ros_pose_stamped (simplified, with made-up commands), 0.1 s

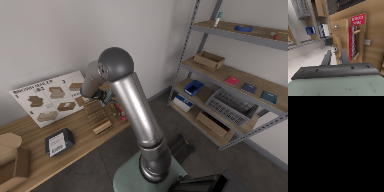R 500 -30 947, -2 -66 -75, 4 75 -66, 30. Base. Camera -3 102 1490, 55 -42 -72, -60 -80 0
pose: {position: {x: 0.4999, y: -0.0298, z: 0.9467}, orientation: {x: -0.025, y: -0.936, z: 0.350, w: 0.003}}
gripper: {position: 0.0301}
base: {forward: 0.0000, left: 0.0000, turn_left: 0.000}

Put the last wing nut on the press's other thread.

pose: {position: {x: 0.4999, y: -0.0377, z: 0.9506}, orientation: {x: -0.034, y: -0.977, z: 0.212, w: 0.005}}
base: {forward: 0.0000, left: 0.0001, turn_left: 0.000}
